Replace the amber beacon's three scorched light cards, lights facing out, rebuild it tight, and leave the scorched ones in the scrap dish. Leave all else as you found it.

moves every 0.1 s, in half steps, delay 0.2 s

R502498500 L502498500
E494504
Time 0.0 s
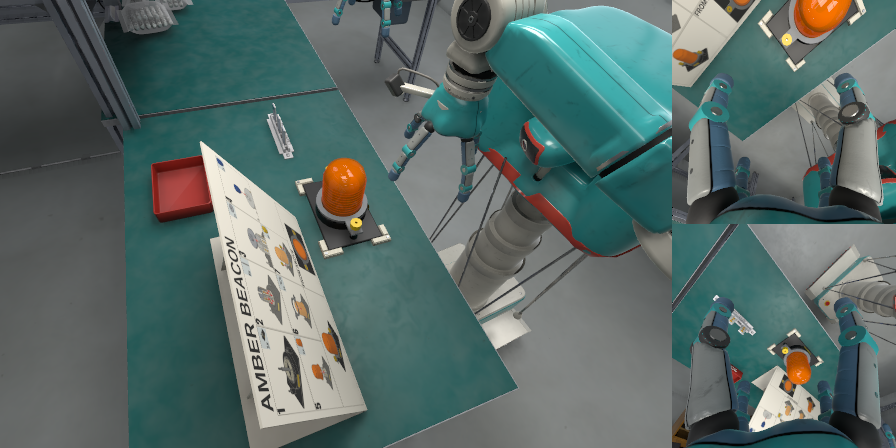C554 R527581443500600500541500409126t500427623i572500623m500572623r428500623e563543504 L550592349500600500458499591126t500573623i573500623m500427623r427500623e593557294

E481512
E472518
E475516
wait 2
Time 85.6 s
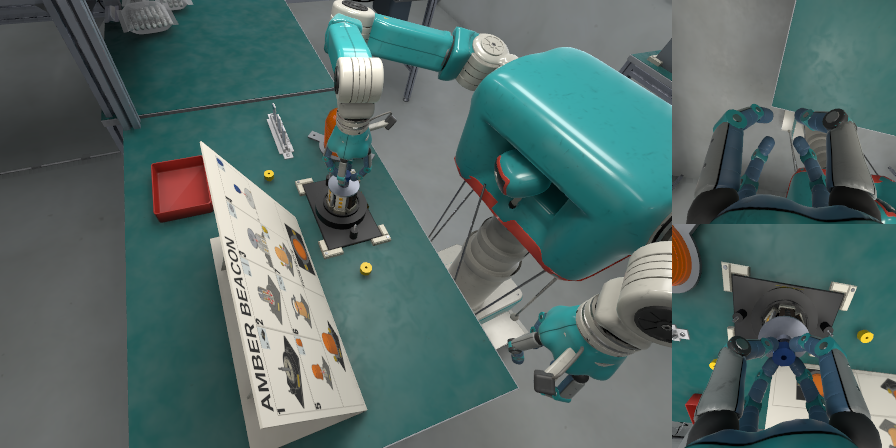C554 R519633379500600500466501406022t500482622i518500623m500518623r482500623e519591450 L582618283500600500402500519036t500525623i525500623m500475623r475500623e641583246

R500498502498584502500t500495500i505500500m500506500r494500500
R502498502500600502500i504500500
R502498500500606500500t500498501i503500501e500486502
R502496500500608500500m500502500
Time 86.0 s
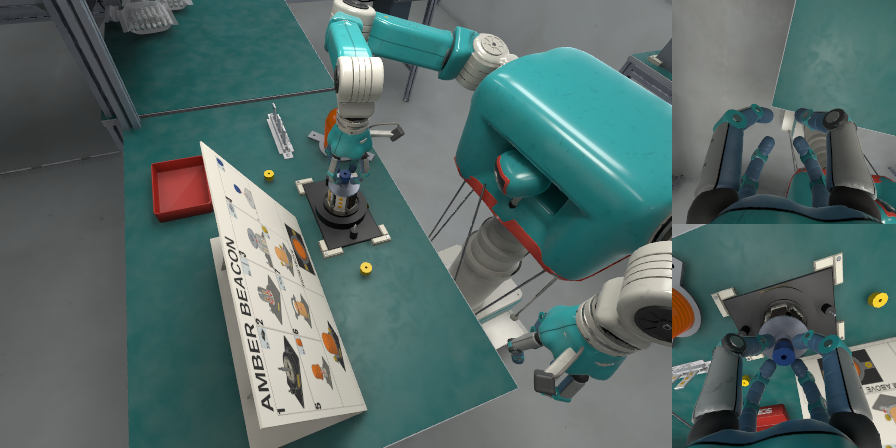C554 R519633379500600500421500439033t500477622i523500622m500523623r476500623e520590450 L582618283500600500402500519036t500525623i525500623m500475623r475500623e641583246

R500496502498610500500
R500498502498610500500
R502498502500610500500
R502496500500610502500
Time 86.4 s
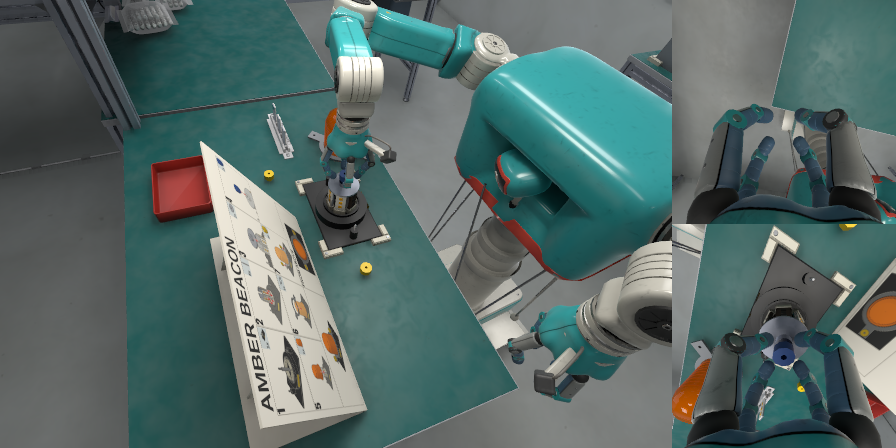C554 R519633379500600500401500515036t500476623i524500623m500525623r475500623e520588451 L582618283500600500402500519036t500525623i525500623m500475623r475500623e641583246

R502496500500610502500e504482502
R502496500498610500500
R502496502498610500500
R502498502500608500500
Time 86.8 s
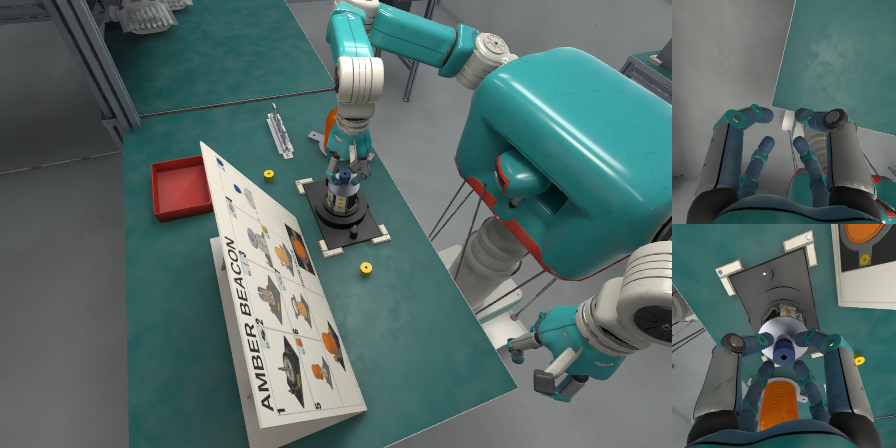C554 R519633379500600500443500582036t500476623i524500623m500525623r475500623e521585451 L582618283500600500402500519036t500525623i525500623m500475623r475500623e641583246

R502498500500610500500
R502498500500610500500
R502496500500610502500
R502496502500610502500e504484500
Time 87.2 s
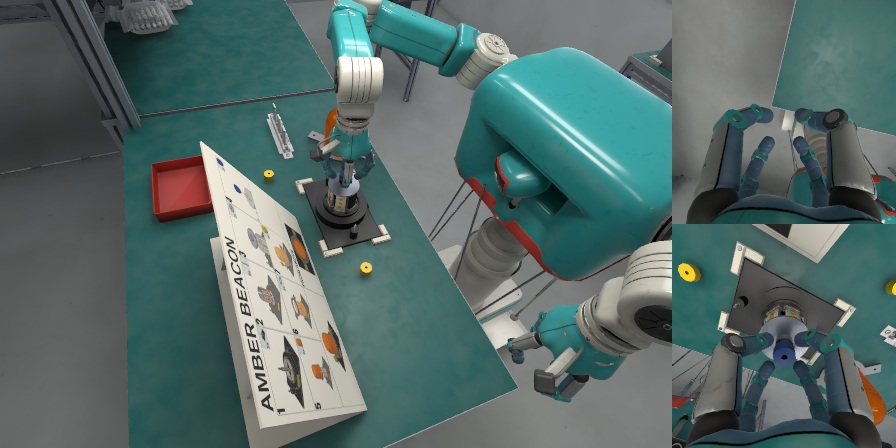C554 R519633379500600500520500598036t500476623i524500623m500525623r475500623e521583451 L582618283500600500402500519036t500525623i525500623m500475623r475500623e641583246

R500498502500610500500
R500496500498610500500
R502498500500610500500
R502496500500610500500e506480500
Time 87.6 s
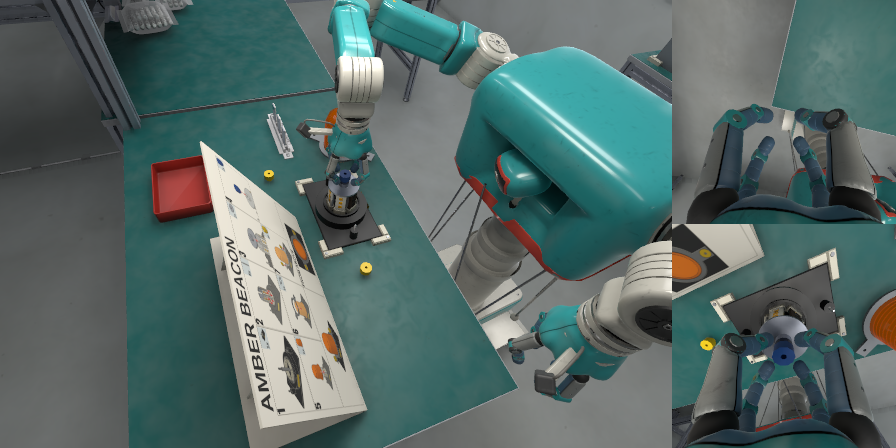C554 R519633379500600500585500553036t500476623i524500623m500525623r475500623e522580451 L582618283500600500402500519036t500525623i525500623m500475623r475500623e641583246

R502498500500610502500
R502496502500610502500
R502498502500608500500
R502496500498610500500
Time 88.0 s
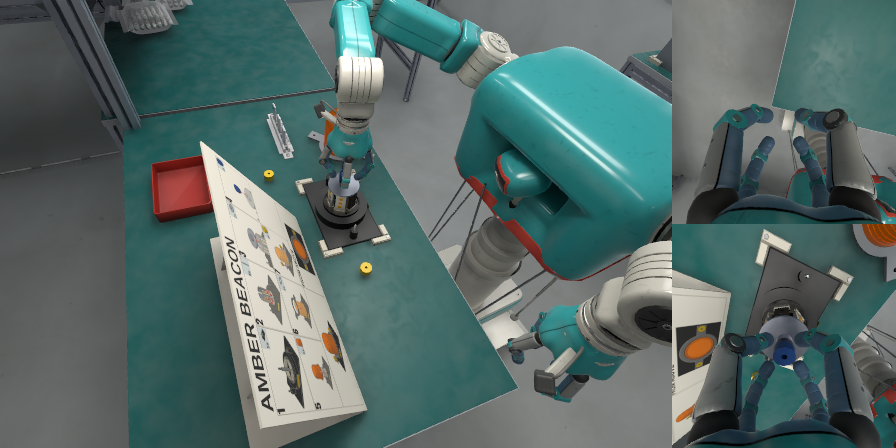C554 R519633379500600500597500475036t500476623i524500623m500525623r475500623e523577451 L582618283500600500402500519036t500525623i525500623m500475623r475500623e641583246

R502496500500608500500
R502496500500592500500
R500498500500570500500
R502498502500540500500
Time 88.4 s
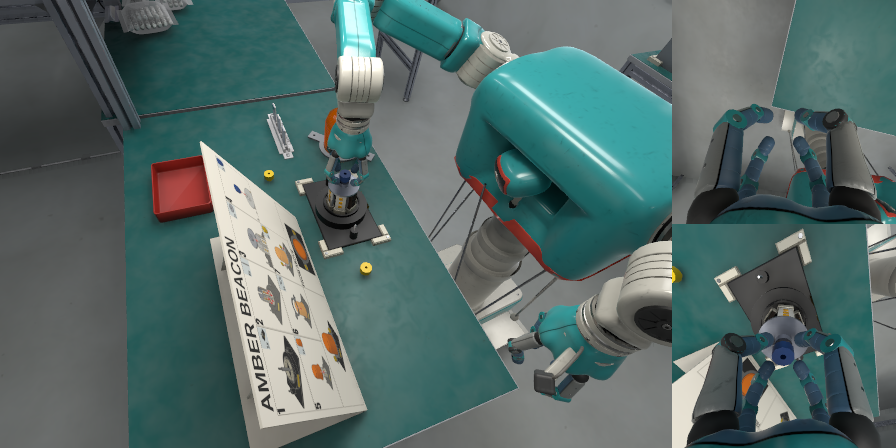C554 R519633379500600500553500415036t500476623i524500623m500525623r475500623e524574451 L582618283500600500402500519036t500525623i525500623m500475623r475500623e641583246

hold
R502496502500502502500
hold
R500498500500500500500
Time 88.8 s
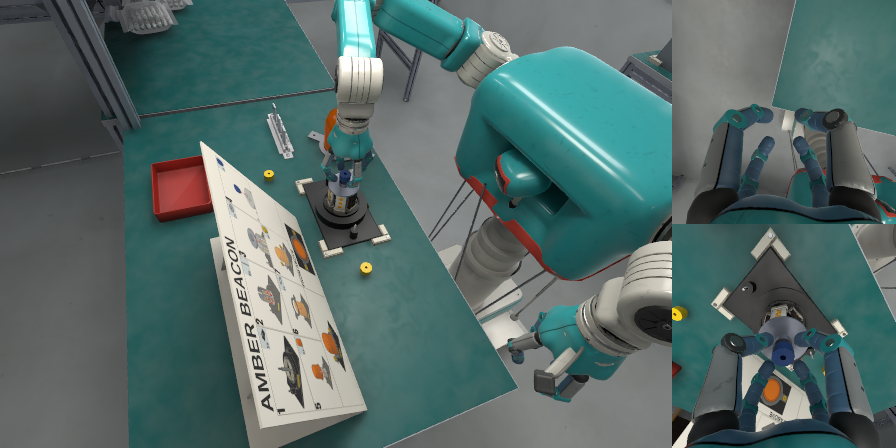C554 R519633379500600500537500407036t500476623i524500623m500525623r475500623e524573451 L582618283500600500402500519036t500525623i525500623m500475623r475500623e641583246

hold
hold
R502496502500494500500t500505500i495500500m500496500r503500500
R502496502500488500500t500506500m500495500r504500500
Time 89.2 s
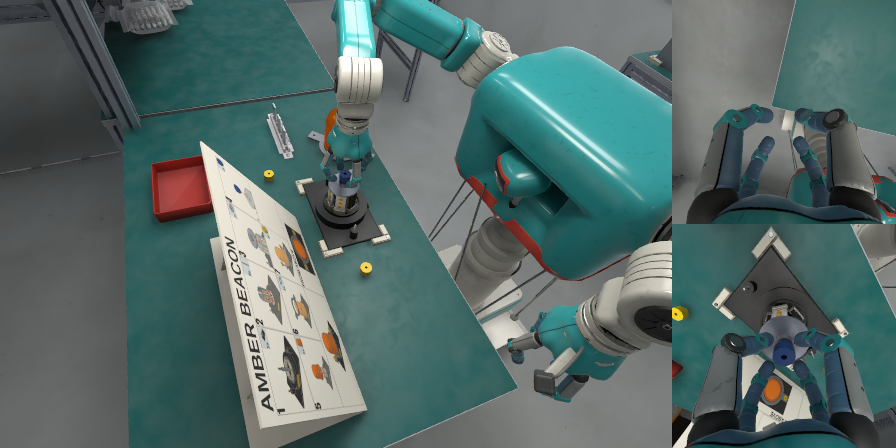C554 R519633379500600500537500407036t500476623i524500623m500525623r475500623e524574451 L582618283500600500402500519036t500525623i525500623m500475623r475500623e641583246

R502498500500480500500t500506500i494500500m500495500
R502498500500472500500t500505500i494500500m500495500r504500501
R502496500500456500500m500495500r504500501
R502496500500440500500t500501500r505500500e500500500
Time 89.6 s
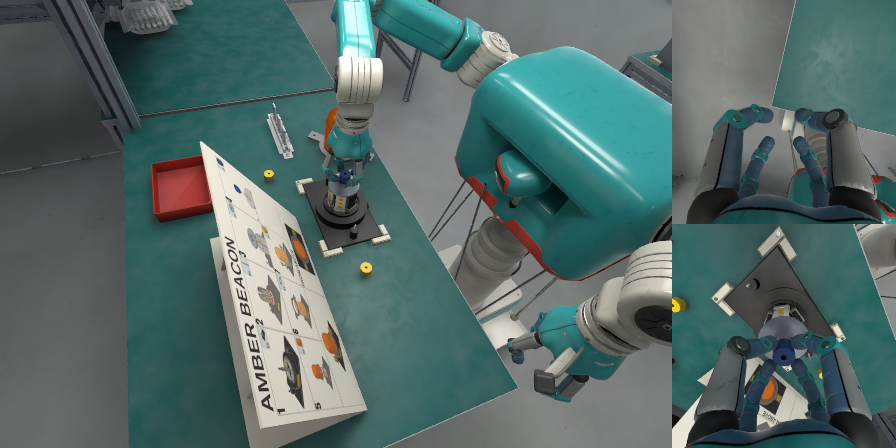C554 R519633379500600500549500413024t500482624i519500624m500520623r479500623e524574451 L582618283500600500402500519036t500525623i525500623m500475623r475500623e641583246

R502498500500416500500t500504498i496500498m500497498r503500498
R502498500500398500500t500507497i492500496m500494497r506500497
R500498500500390500500t500506497i493500496m500495497r504500497
R502496500500386500500t500506497i493500497m500494498r505500498
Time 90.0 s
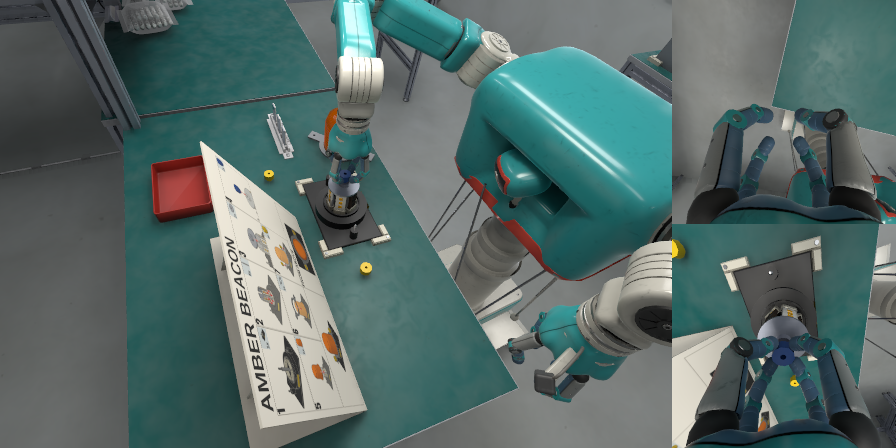C554 R519633379500600500589500455021t500483624i516500623m500517623r482500623e523576451 L582618283500600500402500519036t500525623i525500623m500475623r475500623e641583246

R502496500500386500500
R502496500500388500500t500506497i492500497m500493497r506500498
R502496500500388500500t500507497i491500496m500492496r507500497
R502496500500386500500t500506497i493500497m500495497r504500498e498506500
